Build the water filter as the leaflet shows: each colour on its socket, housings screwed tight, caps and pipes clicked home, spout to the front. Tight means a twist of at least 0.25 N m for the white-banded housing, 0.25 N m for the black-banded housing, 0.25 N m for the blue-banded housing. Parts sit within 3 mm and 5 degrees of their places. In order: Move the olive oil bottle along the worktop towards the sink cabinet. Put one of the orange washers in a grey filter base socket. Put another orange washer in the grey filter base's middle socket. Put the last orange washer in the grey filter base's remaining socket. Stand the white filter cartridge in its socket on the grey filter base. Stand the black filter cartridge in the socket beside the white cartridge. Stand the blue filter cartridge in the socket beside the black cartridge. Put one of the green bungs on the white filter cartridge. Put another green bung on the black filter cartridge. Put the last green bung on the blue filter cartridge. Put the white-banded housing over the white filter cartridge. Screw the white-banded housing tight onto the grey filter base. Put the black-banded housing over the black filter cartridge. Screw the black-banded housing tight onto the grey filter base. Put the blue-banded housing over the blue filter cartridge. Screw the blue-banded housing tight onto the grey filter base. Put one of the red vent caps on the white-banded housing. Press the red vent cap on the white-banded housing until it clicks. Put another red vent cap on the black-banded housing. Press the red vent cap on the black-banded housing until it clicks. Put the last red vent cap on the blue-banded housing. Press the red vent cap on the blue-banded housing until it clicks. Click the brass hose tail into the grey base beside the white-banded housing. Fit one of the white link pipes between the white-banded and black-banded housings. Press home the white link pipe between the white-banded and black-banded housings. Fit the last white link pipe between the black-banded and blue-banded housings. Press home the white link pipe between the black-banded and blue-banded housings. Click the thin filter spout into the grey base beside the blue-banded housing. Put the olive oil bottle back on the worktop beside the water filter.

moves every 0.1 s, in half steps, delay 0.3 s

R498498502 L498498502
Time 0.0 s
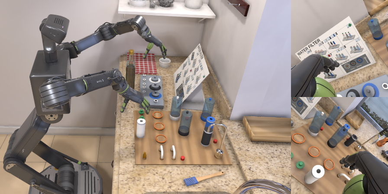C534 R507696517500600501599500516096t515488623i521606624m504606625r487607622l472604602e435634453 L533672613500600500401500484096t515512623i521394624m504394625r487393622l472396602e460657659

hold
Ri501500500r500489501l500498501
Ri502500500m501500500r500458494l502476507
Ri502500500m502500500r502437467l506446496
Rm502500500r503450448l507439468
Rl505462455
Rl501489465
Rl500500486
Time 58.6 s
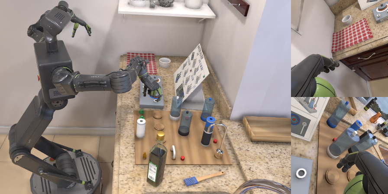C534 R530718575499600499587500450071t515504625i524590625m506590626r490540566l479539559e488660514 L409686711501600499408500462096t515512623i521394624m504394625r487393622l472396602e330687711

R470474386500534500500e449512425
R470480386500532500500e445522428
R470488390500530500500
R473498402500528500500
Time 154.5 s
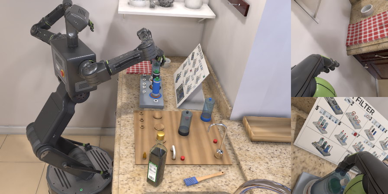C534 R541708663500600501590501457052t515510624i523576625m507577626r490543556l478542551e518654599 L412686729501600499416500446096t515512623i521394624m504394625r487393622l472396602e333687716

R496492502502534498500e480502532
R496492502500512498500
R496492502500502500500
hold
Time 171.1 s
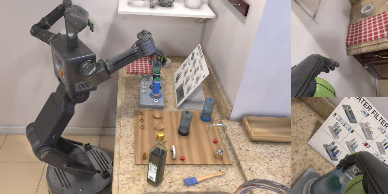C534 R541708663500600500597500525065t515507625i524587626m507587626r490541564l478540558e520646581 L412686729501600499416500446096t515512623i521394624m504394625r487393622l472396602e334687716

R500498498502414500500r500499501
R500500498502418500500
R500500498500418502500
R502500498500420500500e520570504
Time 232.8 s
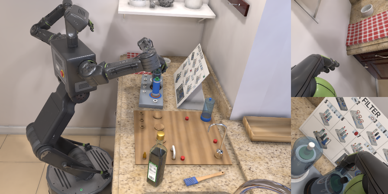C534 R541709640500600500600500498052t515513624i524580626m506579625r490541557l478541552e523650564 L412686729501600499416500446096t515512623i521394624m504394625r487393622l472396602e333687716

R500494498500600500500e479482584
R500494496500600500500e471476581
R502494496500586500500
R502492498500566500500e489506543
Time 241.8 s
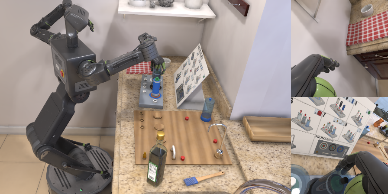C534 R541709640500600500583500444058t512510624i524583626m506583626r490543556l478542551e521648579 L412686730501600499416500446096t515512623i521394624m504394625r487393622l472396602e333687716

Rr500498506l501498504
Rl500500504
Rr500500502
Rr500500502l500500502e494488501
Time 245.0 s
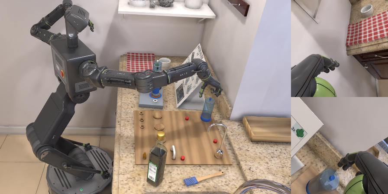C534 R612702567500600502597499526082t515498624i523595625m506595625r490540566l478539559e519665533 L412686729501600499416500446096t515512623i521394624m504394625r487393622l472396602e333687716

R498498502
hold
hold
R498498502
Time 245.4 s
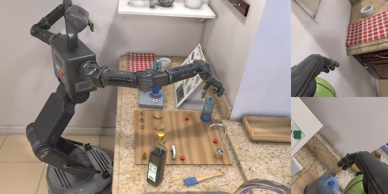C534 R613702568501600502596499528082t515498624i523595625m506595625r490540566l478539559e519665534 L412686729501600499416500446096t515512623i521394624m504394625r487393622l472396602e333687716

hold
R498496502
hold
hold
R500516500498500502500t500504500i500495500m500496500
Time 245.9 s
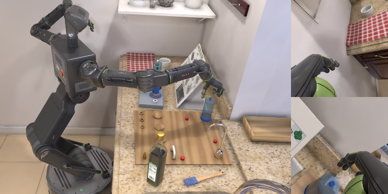C534 R613702569501600502596499528082t515498624i523595625m506595625r490540566l478539559e519665534 L412686729501600499416500446096t515512623i521394624m504394625r487393622l472396602e333687716

R502534502498498502500t500506500i500493500m500495500
R502544502i500493500m500495500
R502544500t500505500i500493500m500495500
R500538500t500505500i500494500m500495500
R498532500t500505500i500494500m500495500
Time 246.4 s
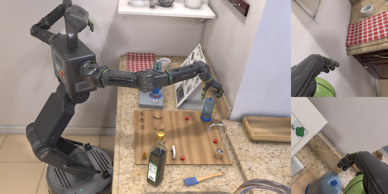C534 R613707569500600501596500528073t515503624i523589625m506591625r490540566l478539559e520667534 L412686729501600499416500446096t515512623i521394624m504394625r487393622l472396602e333687716

R496516500t500505500i500495500m500495500
Rt500505500i500495500m500495500
R498498500t500505500i500500501m500495500
Rt501500500i500501500m500495500
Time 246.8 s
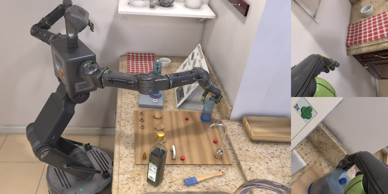C534 R614716569500600501596500528060t515508624i523582625m506585625r490540566l478539559e520670533 L412686729501600499416500446096t515512623i521394624m504394625r487393622l472396602e333687716

Rt500499500m500495500
Rt501513499i500493499m500495499r500500499
Rt501528496i499487499m500490498r500500497l501501498
Rt503539491i499482497m500485495
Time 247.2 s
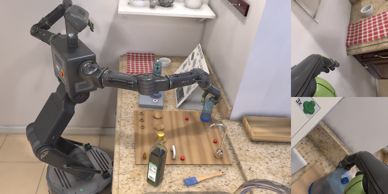C534 R614716569500600501596500528056t515510624i523581625m506580625r490540566l478539559e520670533 L412686729501600499416500446096t515512623i521394624m504394625r487393622l472396602e333687716

Rt502536491m499484495r500500497l501501497
Rt503537490i498481496m499481494r500500497
R498492500500498500500m499481495l501500498
R498472500500494500500r500500497l500500498
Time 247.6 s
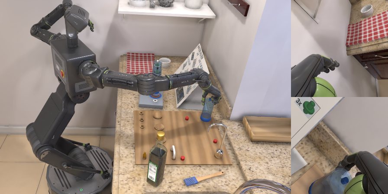C534 R614716569500600501596500528051t515513624i524579625m507580625r490540563l479540557e520670533 L412686729501600499416500446096t515512623i521394624m504394625r487393622l472396602e333687716

R494446499500490500500e498478504
R480418502500480500500r500501497l500500498
R465398506500470500500
R447394510500464500500r500501498l500501498
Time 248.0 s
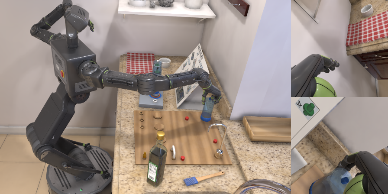C534 R613712569500600501595500531051t515513624i524579625m506580625r490540560l479540554e520668534 L412686729501600499416500446096t515512623i521394624m504394625r487393622l472396602e333687716

R430396517500462500500
R415408523500462500500
R406420530500464500500t502536490r500501499l500501499e473482467
R399436539500464502500e475486469
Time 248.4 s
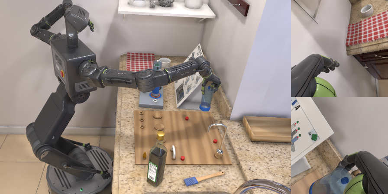C534 R605692571500600501585500552051t515513624i524579625m506580625r490541557l478540552e517663530 L412686729501600499416500446096t515512623i521394624m504394625r487393622l472396602e333687716

R394448549500462502500e482496476
R393460557500462502500e484498480
R395470563500462502500e489496489
R398478571500462502500e494496495
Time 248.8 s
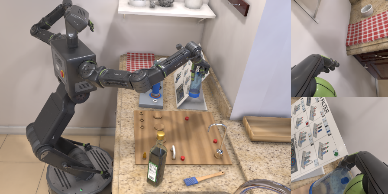C534 R584676578500600500567499574051t515513624i524579625m506580625r490542556l478542551e511660523 L412686729501600499416500446096t515512623i521394624m504394625r487393622l472396602e333687716

R401488578500464502500e502494504
R404496586500462502500e507490513
R412500589502462502500e512484523
R424506586502466502500
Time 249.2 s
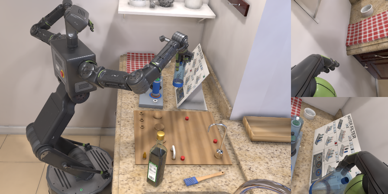C534 R561670592501600500544500590051t514513624i524579625m506580625r490542556l478542551e510659522 L412686729501600499416500446096t515512623i521394624m504394625r487393622l472396602e333687716

R439512576500472502500
R460518554500480502500
R479520530502486502500
R491512511
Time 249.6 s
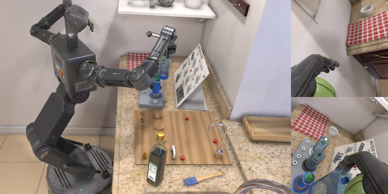C534 R544671610501600500519500598051t514513624i524579625m506580625r490542556l478542551e513656527 L412686729501600499416500446096t515512623i521394624m504394625r487393622l472396602e333687716

R498504502
hold
R500498498500500500500
R500500500
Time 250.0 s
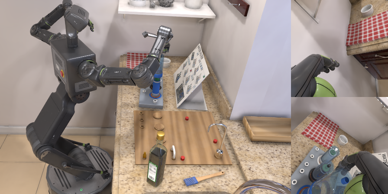C534 R539674616500600500510500600051t514513624i524579625m506580625r490542556l478542551e514657529 L412686729501600499416500446096t515512623i521394624m504394625r487393622l472396602e333687716

R502516500500500502500
R502536500500500504500
R502552500
R502558498e498520486
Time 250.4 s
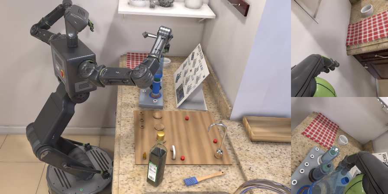C534 R539676616500600500510500600051t514513624i524579625m506580625r490542556l478542551e514657529 L412686729501600499416500446096t515512623i521394624m504394625r487393622l472396602e333687716

R500560498e496520483
R498560498e496518485
R498562498
R498560498
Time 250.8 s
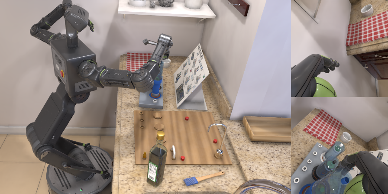C534 R540688617498600500510501600051t514513624i524579625m506580625r490542556l478542551e514662526 L412686729501600499416500446096t515512623i521394624m504394625r487393622l472396602e333687716

R500552498
R500540498
R500520500
hold
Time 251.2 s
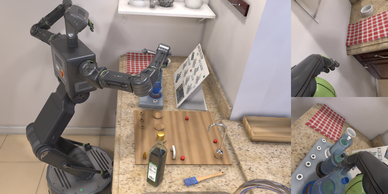C534 R540702616498600500510501599051t514513624i524579625m506580625r490542556l478542551e514666524 L412686729501600499416500446096t515512623i521394624m504394625r487393622l472396602e333687716

hold
hold
hold
R500498498
R500498496
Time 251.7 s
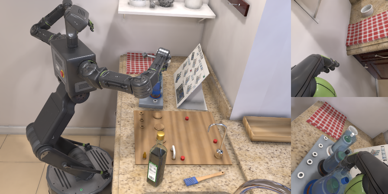C534 R540704617498600500510501599051t514513624i524579625m506580625r490542556l478542551e514667524 L412686729501600499416500446096t515512623i521394624m504394625r487393622l472396602e333687716

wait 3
R500500500
R498504500
R498508500500500498500
R498508500
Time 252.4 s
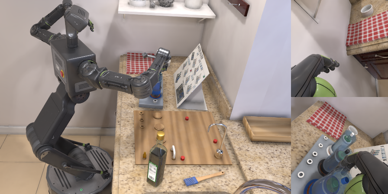C534 R540704616498600500510500599051t514513624i524579625m506580625r490542556l478542551e514668523 L412686729501600499416500446096t515512623i521394624m504394625r487393622l472396602e333687716

R500508500
R500508500
R500506498
R500502498
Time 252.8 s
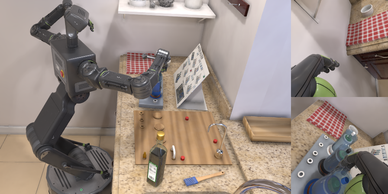C534 R540706616499600500510500599051t514513624i524579625m506580625r490542556l478542551e514668523 L412686729501600499416500446096t515512623i521394624m504394625r487393622l472396602e333687716

R500498500
hold
hold
hold
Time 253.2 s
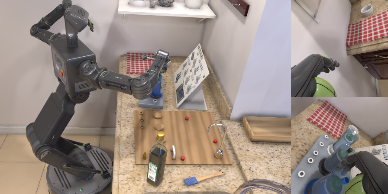C534 R540707616499600500510500599051t515513624i524578625m506579625r490542556l478542551e513669523 L412686729501600499416500446096t515512623i521394624m504394625r487393622l472396602e333687716

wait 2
R502498498500502500500t501533492i498483497m501484496r499501499
R502500498502508498500t501530494i498485498m501486497
R502500498502530498500t500527495i498486498m501487497
R500498498500552500500t500526495
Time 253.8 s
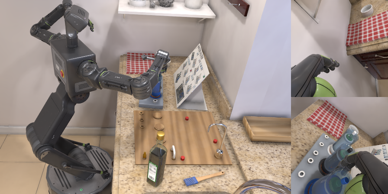C534 R540707616499600500511500599051t515513624i524578625m506579625r490542556l478542551e513669523 L412686729501600499416500446096t515512623i521394624m504394625r487393622l472396602e333687716

R502500498500570500500t501525496i498487498m500488497
R502500498500582500500t502524496
R500498498500588500500t502523496e508472521
R500498498500592500500i498488498
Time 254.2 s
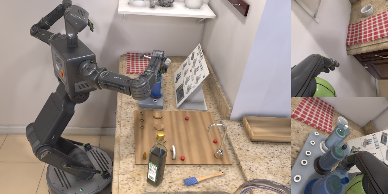C534 R540707616500600501544499590052t513513624i524578625m507580625r490543556l478542551e512668521 L412686729501600499416500446096t515512623i521394624m504394625r487393622l472396602e333687716

R500498498500596500500m499488497
R500498498500602502500e530450576
R500498498500604502500t502522497
R500496498498604500500
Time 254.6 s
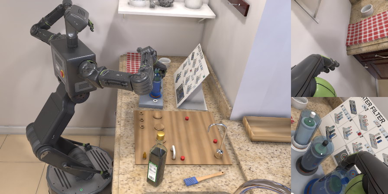C534 R540708616500600501591500541052t514513624i523579625m507580625r490543556l478542551e515662528 L412686729501600499416500446096t515512623i521394624m504394625r487393622l472396602e333687716

R500496498498604500500e519460601
R498498498500604500500e504450597
R498496496500604500500e492444592
R498496496498602500500e487448587
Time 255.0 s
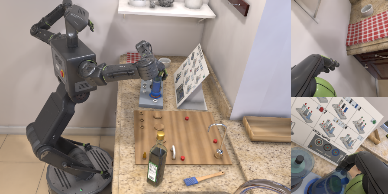C534 R540708616500600501594501465052t514512624i523578625m507580625r490543556l478542551e521652549 L412686729501600499416500446096t515512623i521394624m504394625r487393622l472396602e333687716

R498496498498594500500e488466571
R498496498500580500500
R498496498502556500500e495492532
R498496498500526500500t503522497
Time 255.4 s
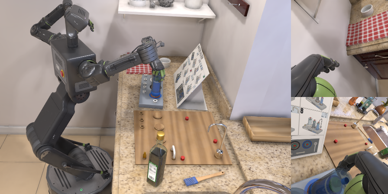C534 R540708616500600500544500410052t514513624i523579625m506580625r490543556l478542551e519642567 L412686730501600499416500446096t515512623i521394624m504394625r487393622l472396602e333687716

hold
Rm500489498
hold
Rt501512499i499493500m500494499
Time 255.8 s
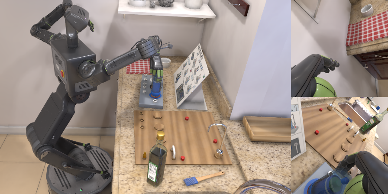C534 R540708616500600500519500402052t514513624i523579625m506580625r490543556l478542551e518641571 L412686729501600499416500446096t515512623i521394624m504394625r487393622l472396602e333687716

Rt500501500i500499500m500499500
R500496498500502500500t500498500i500502500m500502500
Rt500496500i500504500m500504500
R498498498500490500500t500493500i500506500m500506500r500499502l500500501
R498498498502464500500t500495500i500506500r500498504l501498503
R500498496502436500500t500498500i500503500r500499503l500499503
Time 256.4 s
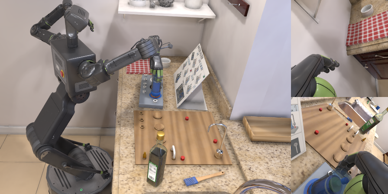C534 R540707616499600500519500402057t514510625i523582625m506583626r490543556l478542551e518641571 L412686729501600499416500446096t515512623i521394624m504394625r487393622l472396602e333687716

R500500496500412500500r500499506l501498505e494492447
R498500496500396500500l500500503
R498498496502394500500r500500504l500500503
R498498498502394500500r500500502l500500502e490522402
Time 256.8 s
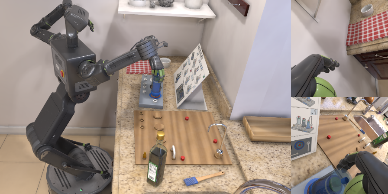C534 R540708617499600501560501420066t514506625i523587626m506587626r490541560l478540555e517640564 L412686730501600499416500446096t515512623i521394624m504394625r487393622l472396602e333687716

R498500498502392500500r500500502
R498500498500392500500l501500501e483548394
R500500496500394500500r500500502l501500501
R500500498502396500500
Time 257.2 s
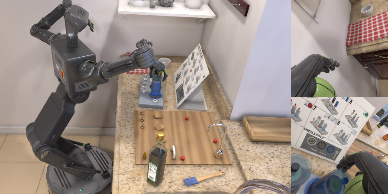C534 R540708617499600501599501489066t514506625i523587626m506587626r490541564l478540558e516645543 L412686729501600499416500446096t515512623i521394624m504394625r487393622l472396602e333687716

R500500498502404500500e479556431
R502500498502410500500
R502500498502412500500
R502500498500414500500e505540490
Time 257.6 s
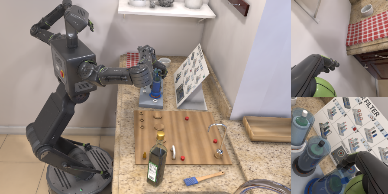C534 R540707616500600500579500562066t514506625i523587626m506587626r490541566l479540559e511658524 L412686729501600499416500446096t515512623i521394624m504394625r487393622l472396602e333687716

R502500498500414500500e514538504
R500500498500412500500e522538517
R500500498500408500500
R500500500500400500500
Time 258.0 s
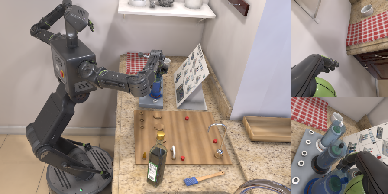C534 R540707616499600500525500597066t514506625i523587626m506587626r490541566l479540559e512666521 L412686729501600499416500446096t515512623i521394624m504394625r487393622l472396602e333687716

R500500502502398500500
R500498502502412500500
R500498500502434500500
R498498498500464500500
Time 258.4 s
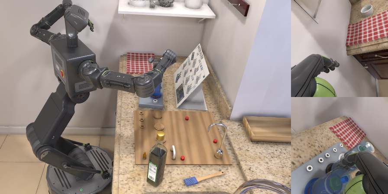C534 R540708616499600500454499589066t514506625i523587626m506587626r490541566l479540559e519670532 L412686729501600499416500446096t515512623i521394624m504394625r487393622l472396602e333687716

hold
hold
hold
R500498498500502498500t501504500i500496500m500495500
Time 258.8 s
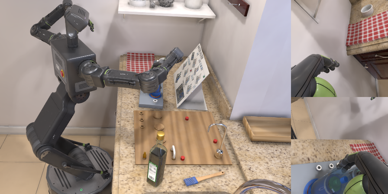C534 R540707616499600501429499570066t514506625i523587626m506587626r490541566l479540559e523670539 L412686729501600499416500446096t515512623i521394624m504394625r487393622l472396602e333687716

R500498498500504498500
R498498498500504498500t500504500i500496500m500495500
R498498498500508500500t500504500i500496500m500494499
R498498498500530500500t500504500i500495500m500494499
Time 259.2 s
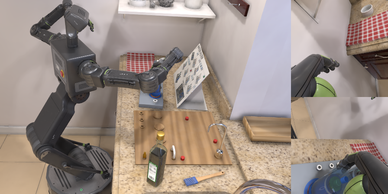C534 R540707616500600500430500571060t515509625i523584626m506584626r490541566l479540559e522670538 L412686729501600499416500446096t515512623i521394624m504394625r487393622l472396602e333687716

R500498498500556500500t500504500m500499500
R500498496500582498500i500499500m500498500r500500499e467500438
R500498496502596498500t501512499i500495500m500494499r500500497l500500498
R498498498502598500500t502519497i499491499m499489497
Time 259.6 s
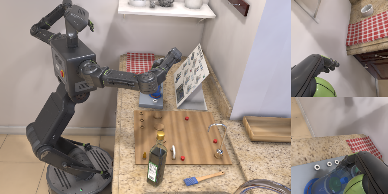C534 R540707616500600500448500585055t515511625i524581626m507581626r490541566l479540559e520670533 L412686729501600499416500446096t515512623i521394624m504394625r487393622l472396602e333687716

R498498498502594500500t502519497i499490499r500500497l501500497
R500498498500592500500t503520497i499488498m499487497r500500497e481490476
R500496500500590500500m500487497l501501498
R498496500500590500500r500500497l500500498
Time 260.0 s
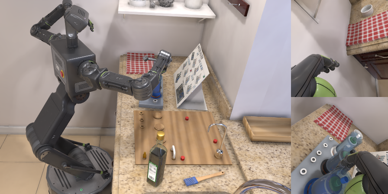C534 R540708616500600500517499599052t514513624i524581626m506581625r490541563l479540557e513671522 L412686729501600499416500446096t515512623i521394624m504394625r487393622l472396602e334687716

R498496500500592500500l500500498
R500496500500592498500e522462543
R500496500500598498500r500501497l500501498
R500494500500604500500
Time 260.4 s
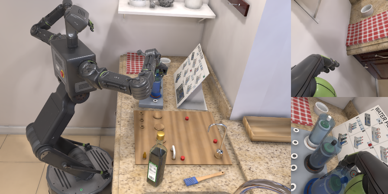C534 R540708616500600501575500566052t515513624i524580625m506580625r490540560l479540554e513667523 L412686729501600499416500446096t515512623i521394624m504394625r487393622l472396602e334687716

R500494500500608500500e530450598
R500494500500608500500t501521497r500501498l500501498
R500494500500608500500e511444604
R500494500498608500500e495430602
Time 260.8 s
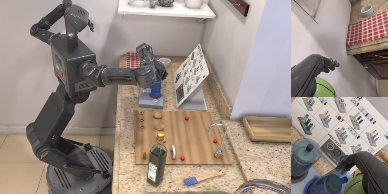C534 R540708616500600501600500496052t515513624i524580625m506579625r490541557l478541552e520657539 L412686729501600499416500446096t515512623i521394624m504394625r487393622l472396602e333687716

R500494498498608500500e486436595
R500494498500606500500e487456583
R500494498500594500500e489470565
R500494498500572500500
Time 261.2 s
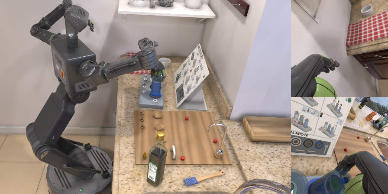C534 R540708616500600501566501425052t514512624i524579625m506579625r490542556l478542551e520645561 L412686729501600499416500446096t515512623i521394624m504394625r487393622l472396602e333687716

R500492498500542500500
R500492498500516500500t504522497r500501500
hold
hold
